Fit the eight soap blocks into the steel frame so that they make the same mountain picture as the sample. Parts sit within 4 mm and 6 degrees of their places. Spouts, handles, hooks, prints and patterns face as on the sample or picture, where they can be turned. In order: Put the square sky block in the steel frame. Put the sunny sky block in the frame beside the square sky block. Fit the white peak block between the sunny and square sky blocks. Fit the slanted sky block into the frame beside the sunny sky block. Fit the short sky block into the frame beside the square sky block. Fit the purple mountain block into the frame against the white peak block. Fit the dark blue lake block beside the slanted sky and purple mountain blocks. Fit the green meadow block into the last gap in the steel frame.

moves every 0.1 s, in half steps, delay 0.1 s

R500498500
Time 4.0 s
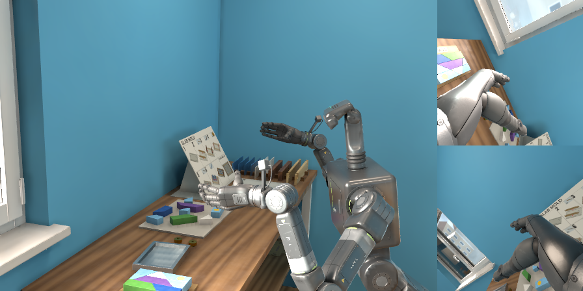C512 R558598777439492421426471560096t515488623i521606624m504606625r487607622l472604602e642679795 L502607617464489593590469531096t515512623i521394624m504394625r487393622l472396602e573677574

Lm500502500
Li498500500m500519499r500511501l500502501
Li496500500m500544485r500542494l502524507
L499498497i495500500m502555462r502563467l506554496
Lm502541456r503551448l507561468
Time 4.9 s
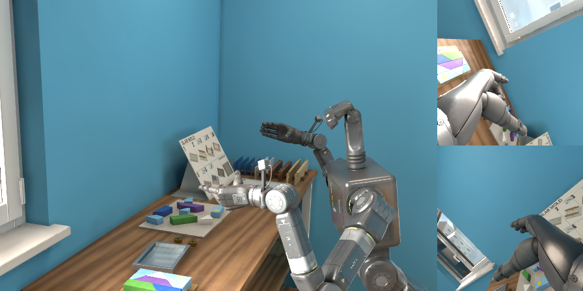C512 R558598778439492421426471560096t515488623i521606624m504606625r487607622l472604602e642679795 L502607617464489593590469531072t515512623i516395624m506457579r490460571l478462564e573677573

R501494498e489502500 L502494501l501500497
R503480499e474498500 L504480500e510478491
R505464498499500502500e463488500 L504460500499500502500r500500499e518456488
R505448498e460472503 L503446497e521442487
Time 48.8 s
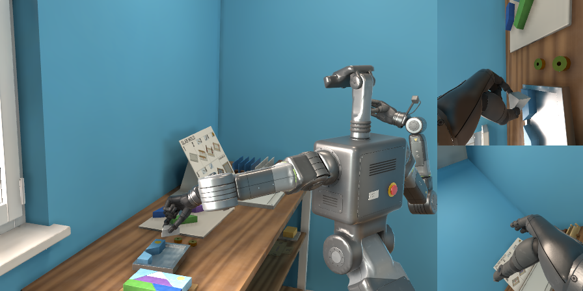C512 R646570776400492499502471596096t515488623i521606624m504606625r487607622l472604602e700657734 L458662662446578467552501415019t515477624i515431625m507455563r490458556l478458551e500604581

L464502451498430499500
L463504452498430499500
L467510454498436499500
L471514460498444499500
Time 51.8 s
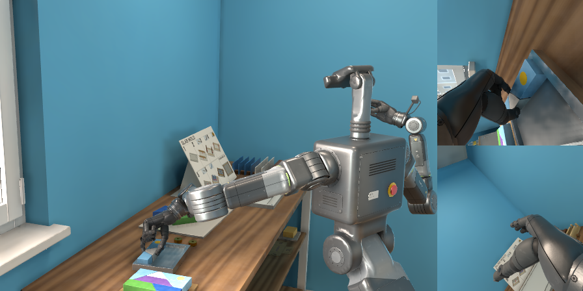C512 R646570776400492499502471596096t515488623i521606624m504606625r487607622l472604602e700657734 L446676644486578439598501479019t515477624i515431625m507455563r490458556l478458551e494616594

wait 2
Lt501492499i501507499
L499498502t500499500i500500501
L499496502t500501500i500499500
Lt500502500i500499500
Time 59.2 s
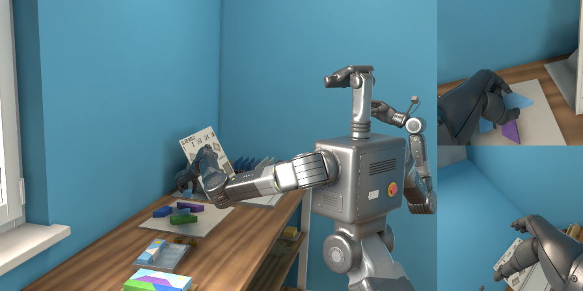C512 R646570777400492499502472596096t515488623i521606624m504606625r487607622l472604602e700657734 L467662767512591540597497477019t515478624i515432625m507456566r491460558l479461553e503630667

L494498420498570495500
L492498421498570495500m500499499r500498499l500499499
L492500421496570494500
L490498420496570494500
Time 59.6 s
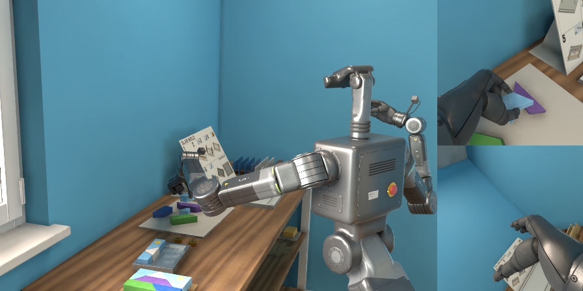C512 R646570777400492499502472596096t515488623i521606624m504606625r487607622l472604602e700657734 L467662751531591528576493436019t515478624i515432625m507455563r490459557l479459551e495630649

L494498422496570494500
L493498423495568496500r500499499l500499500
L493498423494568498500
L495498424494570498500
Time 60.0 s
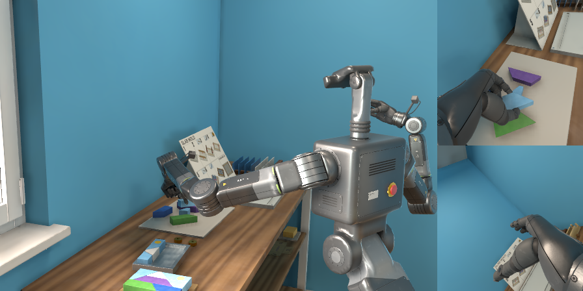C512 R646570777400492499502472596096t515488623i521606624m504606625r487607622l472604602e700657734 L466662735543590507539489409019t515478624i515432625m507455563r490458556l478458551e492628643

L497500423494570498500
L497498423494570500500
L499498424493570501500
L499498424493570501500
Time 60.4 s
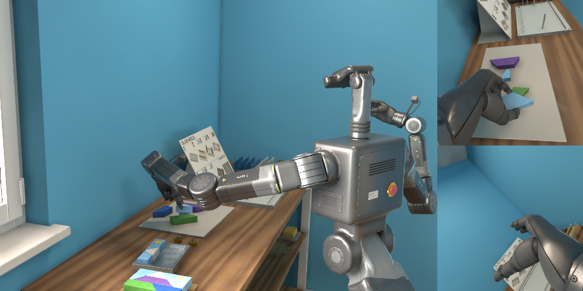C512 R646570777400492499502472596096t515488623i521606624m504606625r487607622l472604602e700657734 L465662719541590484494485401019t515478624i515432625m507455563r490457556l478458551e492624645

L500500422493568501500
L498500421495568502500
L499498419494570504500
L501498420494570504500
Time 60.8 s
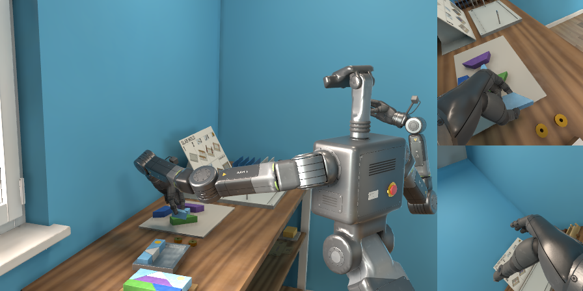C512 R646570777400492499502472596096t515488623i521606624m504606625r487607622l472604602e700657734 L464662704528589465451482415019t515478624i515432625m507455563r490457556l478458551e491620649

L501498420493570506500e491488475
L501500418495570507500e484482454
L502500416495570507500e481472440
L503502415496568505500e482468434
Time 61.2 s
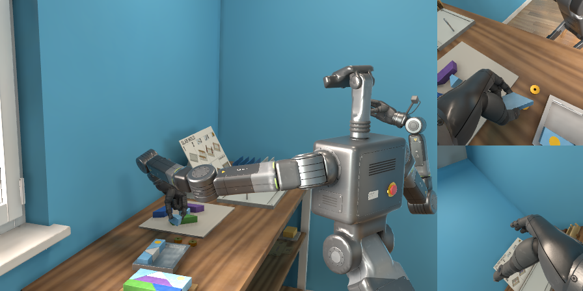C512 R646570777400492499502472596096t515488623i521606624m504606625r487607622l472604602e700657734 L463662688505589454419476447019t515478624i515432625m507455563r490457556l478458551e489617645

L502500416496568505500e485466431
L501504418498568506500e489464428
L503508421498566506500e494462426
L503514425498560504500e496462431
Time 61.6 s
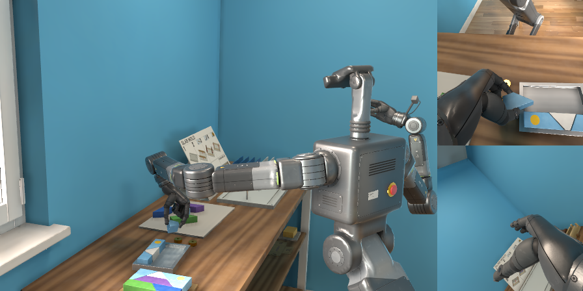C512 R646570777400492499502472596096t515488623i521606624m504606625r487607622l472604602e700658734 L463663672479587456405472489019t515478624i515432625m507455563r490457556l478458551e487611631

L501520435498550504500e501474440
L499528454501536503500e502490458
L498528473501522503500
L501522487500510500500
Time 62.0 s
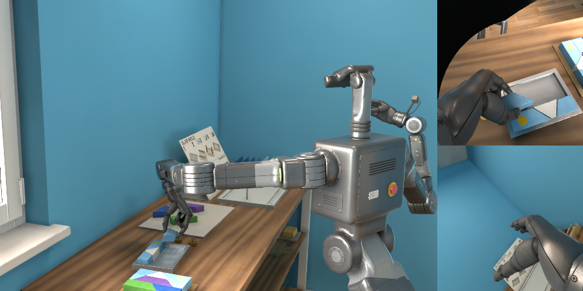C512 R646569776400492499502471596096t515488623i521606624m504606625r487607622l472604602e700657734 L462667661464586464407469519019t515478624i515432625m507455563r490457556l478458551e486606619

hold
hold
L499498502
hold
L499502502
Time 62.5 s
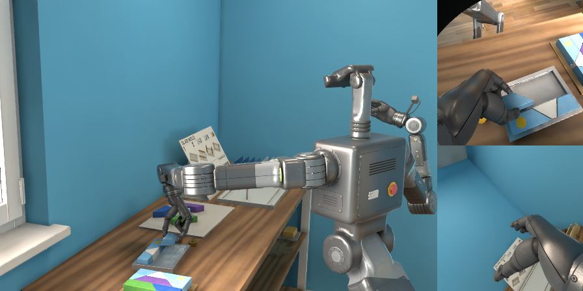C512 R646570777400492499502472596096t515488623i521606624m504606625r487607622l472604602e700657733 L463669660464586465407469521019t515478624i515432625m507455563r490457556l478458551e487606618

L498508504
L498512504499500502500
L498512504
L498512504
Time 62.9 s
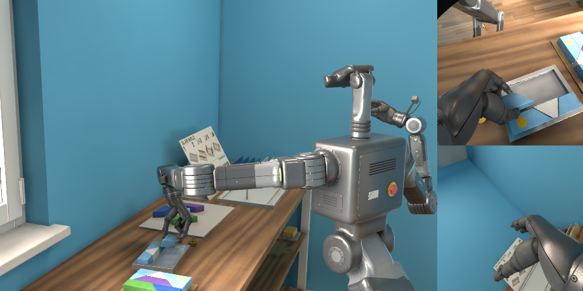C512 R646570777400492499502471596096t515488623i521606624m504606625r487607622l472604602e700657733 L462671660463586465407469521019t515478624i515432625m507455563r490457556l478458551e487607618

L498512504
L499512502
L499508502
L499506502
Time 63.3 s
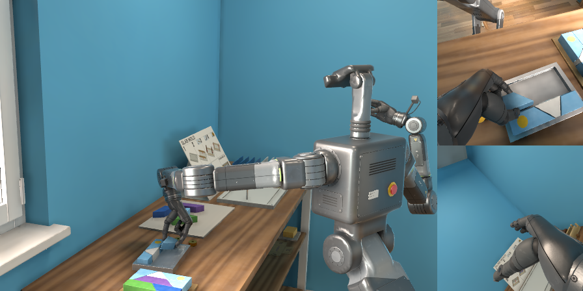C512 R646570777400492499502471596096t515488623i521606624m504606625r487607622l472604602e700657734 L462673661463586465407469521019t515478624i515432625m507455563r490457556l478458551e487608619

L499504502
L499502502
hold
hold
hold
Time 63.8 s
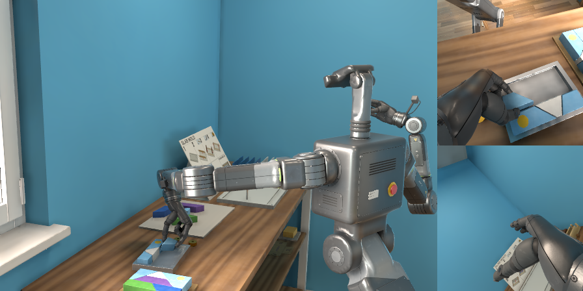C512 R646570777400492499502471596096t515488623i521606624m504606625r487607622l472604602e700657734 L462674661463586465407469521019t515478624i515432625m507455563r490457556l478458551e486608620

hold
hold
L501500503
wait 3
L495496502t500492499i501508499
L490494504t501500500i500501500
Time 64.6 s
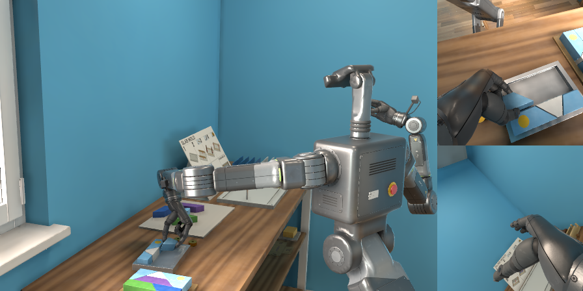C512 R646570776400492499502471596096t515488623i521606624m504606625r487607622l472604602e700657734 L462674661463586465407469521019t515478624i515432625m507455563r490457556l478458551e486608620

L485494505t500501500i500499500
L486496503t500502500i500499500
L488498504t500503500i500499500
Lt500504500
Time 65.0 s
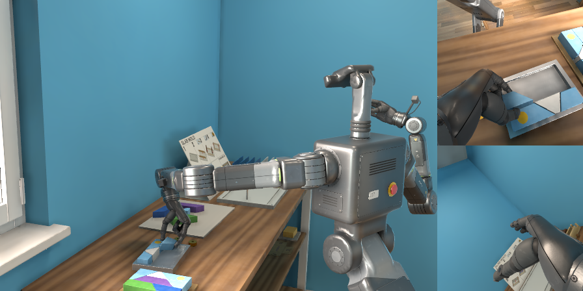C512 R646570776400492499502471596096t515488623i521606624m504606625r487607622l472604602e700657734 L460674662463586465407469521023t515479624i514427626m507455563r490457556l478458551e486608621

Li501498499m500501504r500500503l501502502
L497496501m500501506r500501504l500501503
L500476511503494499500m500500506r500502507l501502506
L502456527506486496500m499500506l500501504
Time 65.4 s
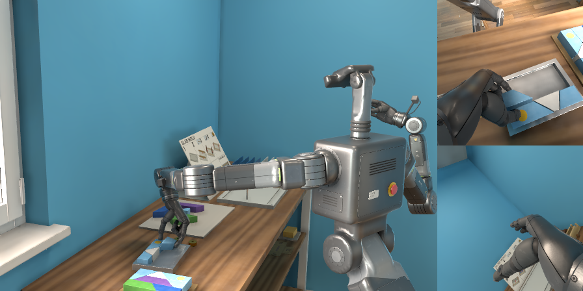C512 R646570777400492499502471596096t515488623i521606624m504606625r487607622l472604602e700657733 L459673662463586465407469521028t515482624i515424625m507456566r490458558l478459553e486608622

L506454559513468495500m499500505r500500504
L508466590521452491500i500501500m500501504r500500502l500500502
L511480615527442492500r500500502
L510490621529438493500
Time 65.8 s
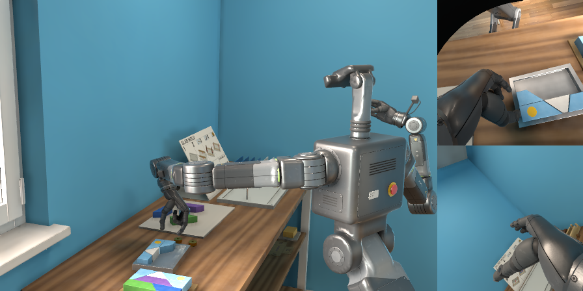C512 R646570776400492499502471596096t515488623i521606624m504606625r487607622l472604602e700657733 L461666672473590466404471501027t515482624i515424625m506456573r490459564l478460557e486607627

L512496622530438495500r500500502l500500501e504504543
L514498618531438498500r500501501
L516498619532438502500
L516498619533438505500l501501501
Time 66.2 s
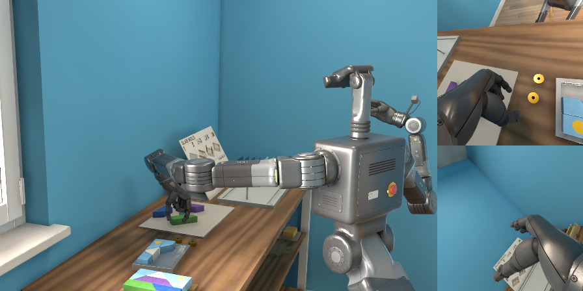C512 R646570777400492499502472596096t515488623i521606624m504606625r487607622l472604602e700657734 L464665696489596476412479457027t515482624i515425625m506457574r490459566l478460559e487608637

L516500619531440509500
L517500620532442511500
L519502621531442515500e501506507
L519506616528442516500e502502516
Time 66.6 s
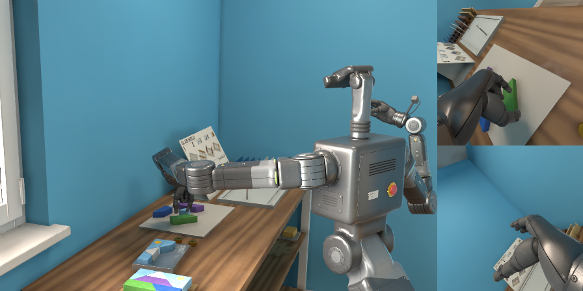C512 R646570777400492499502472596096t515488623i521606624m504606625r487607622l472604602e700657734 L467665720491599492438488423027t515482624i515425625m506457574r490460566l479461560e487611639

L516510606523448518500
L515514593521456517500
L513518568516470513500
L509522545511480509500
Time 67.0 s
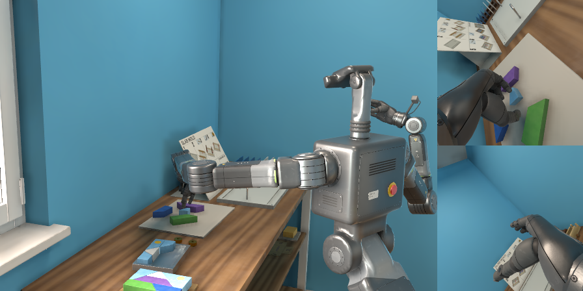C512 R646570777400492499502472596096t515488623i521606624m504606625r487607622l472604602e700657734 L470667741481598502469496405027t515482624i515425625m506457574r490460566l479461560e488611644

L504516521
L501508507503496503500
hold
L500500496
